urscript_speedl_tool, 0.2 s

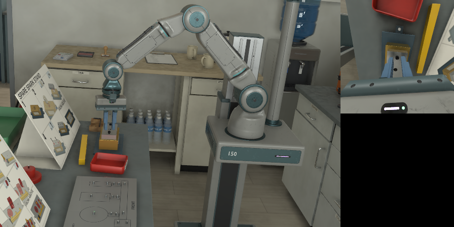R -179 636 1563, -1 100 0, -96 -1 -27, 18. Base. Camera 734, 3 34 94, 100 -9 0

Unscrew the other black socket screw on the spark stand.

speedl(in_tool([-0.030, -0.005, -0.010, -0.01, 0.03, 2.11]), a=5)
rq_move(213)
set_base([0.000, 0.000, 0.00])
